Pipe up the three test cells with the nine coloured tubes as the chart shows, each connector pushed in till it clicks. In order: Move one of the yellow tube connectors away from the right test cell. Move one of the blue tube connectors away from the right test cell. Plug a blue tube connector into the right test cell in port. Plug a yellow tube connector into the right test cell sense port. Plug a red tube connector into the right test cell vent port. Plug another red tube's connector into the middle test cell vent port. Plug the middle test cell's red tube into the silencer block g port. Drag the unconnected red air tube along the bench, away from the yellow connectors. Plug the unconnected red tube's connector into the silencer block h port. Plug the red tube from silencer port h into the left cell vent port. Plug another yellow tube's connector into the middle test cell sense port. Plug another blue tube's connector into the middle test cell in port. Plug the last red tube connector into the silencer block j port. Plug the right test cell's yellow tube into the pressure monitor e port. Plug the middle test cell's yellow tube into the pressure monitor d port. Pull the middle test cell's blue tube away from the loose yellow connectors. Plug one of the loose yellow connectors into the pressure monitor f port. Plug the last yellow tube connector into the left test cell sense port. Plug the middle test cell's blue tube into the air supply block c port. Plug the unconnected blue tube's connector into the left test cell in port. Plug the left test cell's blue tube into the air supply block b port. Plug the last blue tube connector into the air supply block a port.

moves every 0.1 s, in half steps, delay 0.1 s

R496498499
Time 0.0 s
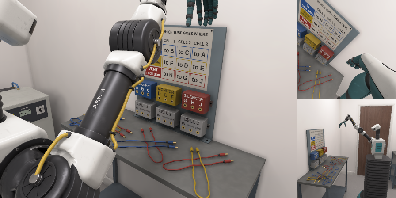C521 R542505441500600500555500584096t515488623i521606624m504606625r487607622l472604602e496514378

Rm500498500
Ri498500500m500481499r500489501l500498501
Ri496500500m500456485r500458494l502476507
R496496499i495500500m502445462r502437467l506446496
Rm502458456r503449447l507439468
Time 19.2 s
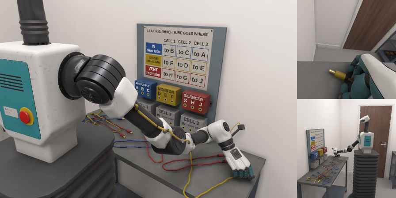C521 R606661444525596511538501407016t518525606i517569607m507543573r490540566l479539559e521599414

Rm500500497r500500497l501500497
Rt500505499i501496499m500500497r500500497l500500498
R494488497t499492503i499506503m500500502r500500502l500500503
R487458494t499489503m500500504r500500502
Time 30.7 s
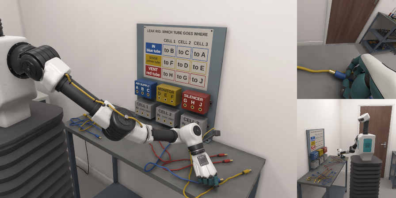C521 R569660428527596504516500401000t518536606i520555608m507545563r490543556l478542551e476591428

hold
hold
hold
Rt501507496i501494496m500500502r500500501l500499501
Rt500499500i499503499m500499506r500498504l501498504
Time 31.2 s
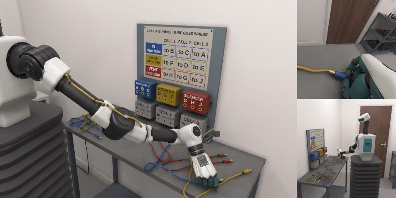C521 R569660428527596504517500401000t518536606i520554608m507545563r490543556l478542551e476591429

Rt499492500i498512500m500498508r500497508l501499505
Rt499491501i498514501m500500506r500498505l501499505
Rt499490502i497514501m499500506
Rt500495500i497511501r500500502
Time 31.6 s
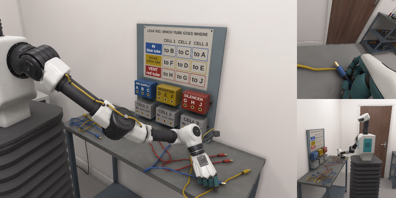C521 R569660429527596504517500401011t517528606i519564607m507544571r490540563l479540556e476591429

Rl500500502
Ri498504501m500500501r500500502
Rr500500502
Rl500500501
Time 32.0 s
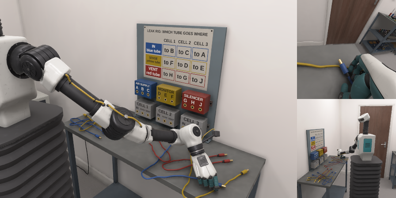C521 R569660429527596504517500401017t517525606i517571607m506543574r490540566l478540559e476591429

Rt500501500i499500501
Rt500501500
Ri499499501l501499501
R492490499i499499501
R486466498i499499501
R479442497i499499501
R477430497i500498499
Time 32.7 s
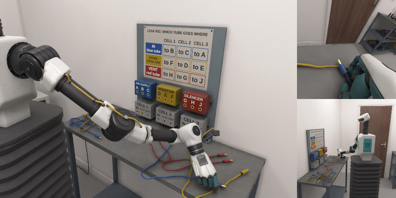C521 R568657428527596504516500401016t517526606i517570608m506543574r490540566l479539560e476589420

R478432499
R484454500
R490478501
hold
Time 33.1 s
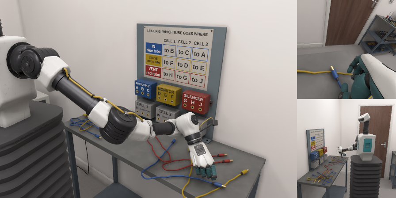C521 R565646427527596504517500401015t517526606i517569608m506543574r490540566l479539560e479582409

hold
hold
hold
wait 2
R496494503
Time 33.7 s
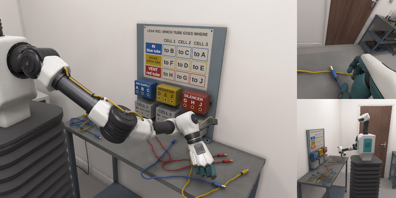C521 R565646428527596504517500401015t517526606i517569608m506543574r490540566l479539560e479581409

hold
hold
hold
R484498530500490500500i500499500
R472498562502478498500t500503499i501496499m500500499r500500499l500500499
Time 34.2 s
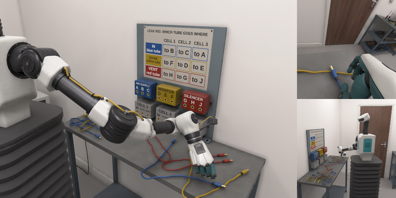C521 R564646430527596505519500402015t517526606i517569608m506543574r490540566l479539560e479582409

R462500588501468496500t500501500i500499500m501500500r500501500l500500499
R459498597501464496500t500504499i500496499m500500499r500500499l500500499
R455498601503464495500t500500501i500499500m500500501r500500501l500500501
R455496601505464495500t500504499i501495499m500500499r500500499l500500499
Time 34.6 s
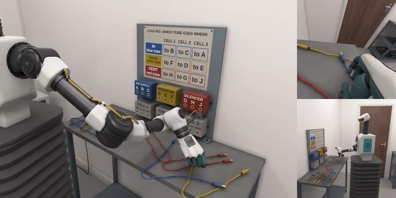C521 R556646449527595513541500409011t517529606i518565607m506543573r490540565l479539559e475588410

R453496601505462495500t500499500i500499500m500500501r500500501l500500501
R453496599503462495500t500504499i500496499m500500498r500500498l500500499
R451496598503462495500t500499501i499502501m500500501r500500501l500500501
R451496600505462495500
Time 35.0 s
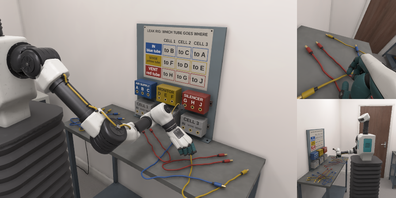C521 R547646470525594522564501423007t517531605i518563607m506543573r490540565l478539559e468597415

R453496595505462495500
R453496595505462495500
R454498589505464495500
R460500578505466495500
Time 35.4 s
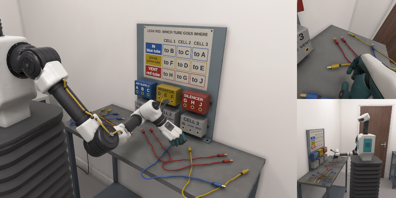C521 R537646489521592532582501443010t517529606i517565608m506543574r490540566l478539560e460605422

R471514552503474495500
R484522529501484496500
R493518511502492498500
R497506505
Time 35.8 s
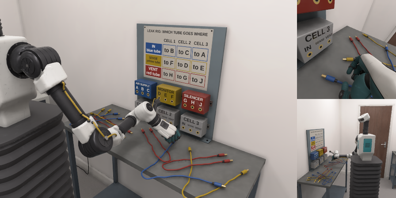C521 R533649497519591536589500454010t517529606i517565608m506543574r490540566l478539560e455609425

hold
hold
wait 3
R500498500
R502498500
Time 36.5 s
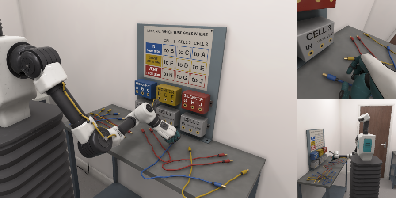C521 R533650497519591536589500454010t517529606i517565608m506543574r490540566l478539560e455609425

hold
hold
hold
R506510515500498500500
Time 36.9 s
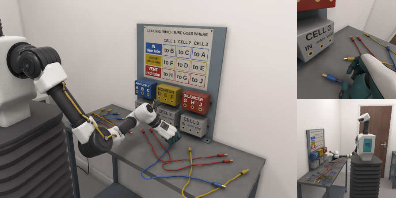C521 R534650497519591536589500454010t517529606i517565608m506543574r490540566l478539560e455609425

R514526530498494500500
R515536532498494500500
R509538523500496500500
R504534512500498500500
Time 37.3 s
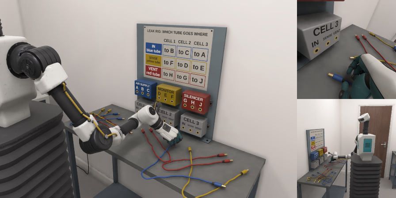C521 R537657502517592536590500457010t517529606i517565608m506543574r490540566l478539560e454610433

R499526504
R496514501
hold
hold
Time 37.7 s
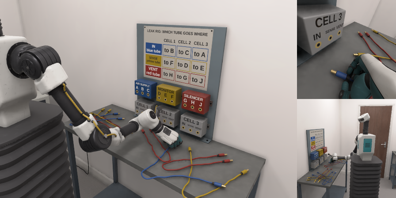C521 R537660503517592536591500458010t518529606i517565608m506543574r490540566l478539560e453611435

hold
Rt500504500i501495500
hold
hold
R498500498i500495500
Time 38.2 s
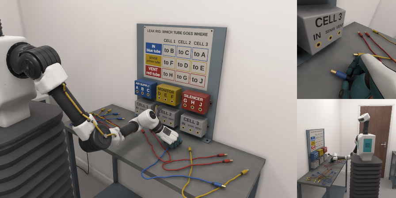C521 R537660503517592536591500458005t518532606i518561608m506543574r490540566l478539560e453611435

Rt499502501
Ri500495500
Rt500500499i501498499
Rt500504497i501494497m500500498r500500498l501500498
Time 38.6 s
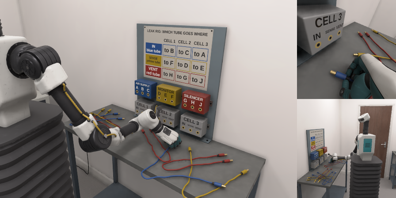C521 R537660503517592536591500458002t518534606i518557608m506543574r490540566l478539560e453611435

Rt501508496i502492496m500500497r500500497
Rt500509496i501492496m500500497l501500497
Rt500507497i501494497m500500497r500500497l501500497
Rt500506498m500500497r500500497
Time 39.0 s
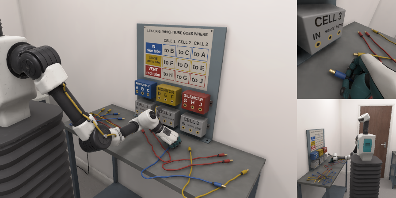C521 R537661503517592536591500458000t518535605i519555607m507543571r490540564l479539557e453611435

Rt500507497i501494497m500500497r500500497l501500498
Rt500508497i501493497m500500497r500500497l500500498
Rt500509496i501492496m500500497l500500498
Rm500500497r500501497l500500498
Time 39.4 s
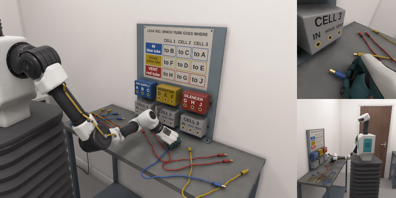C521 R537661503517592536591500458000t518536605i519555607m507543567r490540560l479539554e453611435

R500486502502502500500m500500497l500501498
R500460502506506497500
R505450505511512492500t501507497i502493497m500501498r499501498l500501499
R508464511518520487500t501504498i501495498l500501499
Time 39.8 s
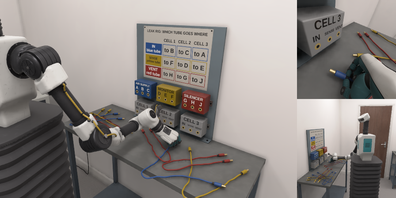C521 R537656503519590538589500455000t517536605i519555607m507543564r490541558l479540552e454610433

R510480513524524485500t501504499i501496499m500501499r500501499
R508484513524524485500r500502499l500501500
R510488517520520487500
R517500522515514492500r500501500
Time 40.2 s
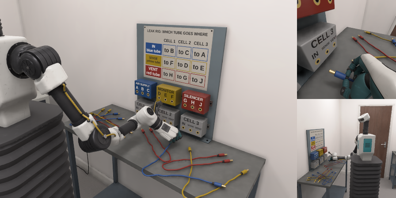C521 R540652506534581547581500441000t518535606i519555608m507545563r490543556l478541551e452611436

R515508522509508495500
R508504513
R501498504
hold
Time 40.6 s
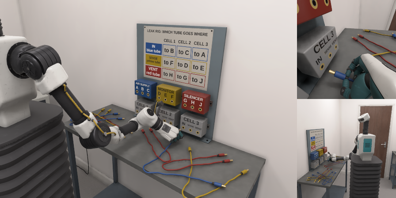C521 R543653510539577550578501437000t518535606i519555608m507545563r490543556l478542552e452611441

hold
hold
R507498509502508502500
R516498516505514503500
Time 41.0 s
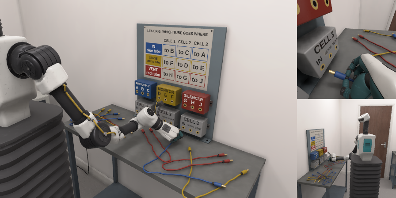C521 R543653510540577550578501437000t518535606i519555608m507545563r490543556l478542552e452611442

R514496514503512504500
hold
R498496500500502500500
hold
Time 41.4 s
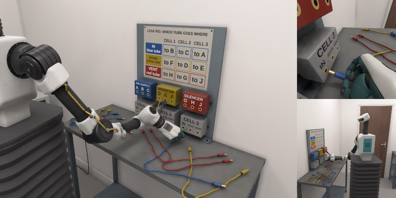C521 R546653512541577548573503432000t518535606i519555608m507545563r490543556l478542552e453610447

hold
R501496504
R505494509
R508494511
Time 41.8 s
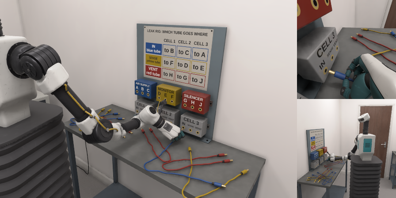C521 R546653512542577548573503432000t518535606i519555608m507545563r490543556l478542552e453609448

R505492509
R501490506493500505500
R496484503486502512500
R496482501484502514500
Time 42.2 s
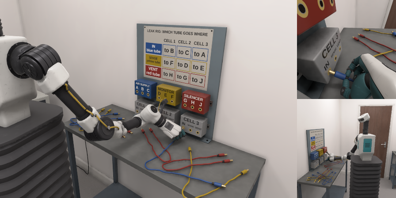C521 R547652514540580545573503431000t517535606i519555608m507545563r490543556l478542552e454608452

R496484501484502514500i501495497m500500501
R498484500484500514500t501506497i501494497
R498484500486500512500t501507496i501493496m500501500
R500484500493500505500t501508496i501492496m500500499l500500499
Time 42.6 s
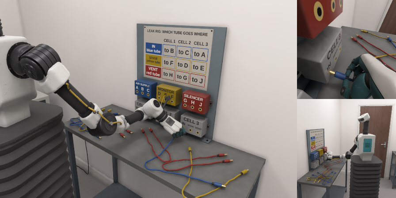C521 R546650513531588536572503431000t517535606i519555608m507545564r490543556l478542552e456605457

R500484502502500498500t501509495i501492495
R500484502507500493500t502510495i501491495
R500484502507500493500
R500486502505500495500
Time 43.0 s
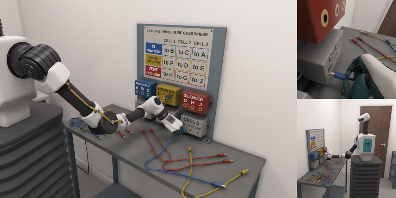C521 R546648513532588536572502430000t516536606i519555608m507545563r490543556l478541551e456606455

hold
hold
hold
R501492508
